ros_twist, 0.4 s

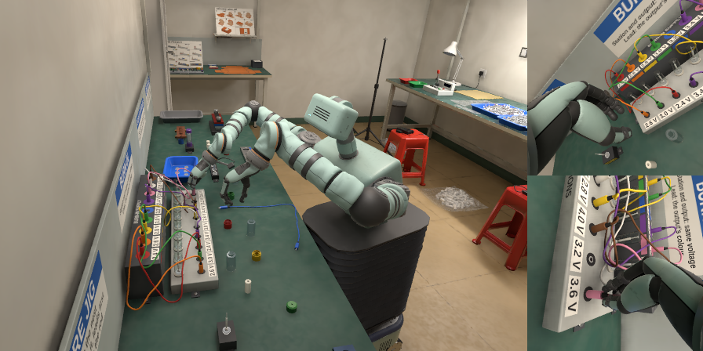R 610 -322 75, 23 -38 -89, 86 50 1, 0, tips 12 33 105, 22 48 107, 5 38 104. L 617 118 253, 0 0 -100, -100 8 0, 21, tips 13 -22 105, 20 -56 106, 5 -56 105. Base. Camera 946 884 747, -42 -79 -45, -89 45 5

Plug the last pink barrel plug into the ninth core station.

right_twist: {linear: {x: 0.000, y: 0.000, z: 0.004}, angular: {x: 0.00, y: 0.00, z: 0.00}}
right_gripper: {position: 0.000}
right_thumb: {thumb_x: 0.000, thumb_y: -0.002, thumb_z: 0.000}
right_index: {index_x: 0.000, index_y: -0.001, index_z: 0.000}
right_middle: {middle_x: 0.000, middle_y: 0.000, middle_z: 0.000}
left_twist: {linear: {x: 0.000, y: 0.000, z: 0.000}, angular: {x: 0.00, y: 0.00, z: 0.00}}
left_gripper: {position: 0.021}
left_thumb: {thumb_x: 0.000, thumb_y: 0.000, thumb_z: 0.000}
left_index: {index_x: 0.000, index_y: 0.000, index_z: 0.000}
left_middle: {middle_x: 0.000, middle_y: 0.000, middle_z: 0.000}
cmd_vel: {linear: {x: 0.000, y: 0.000}, angular: {z: 0.000}}
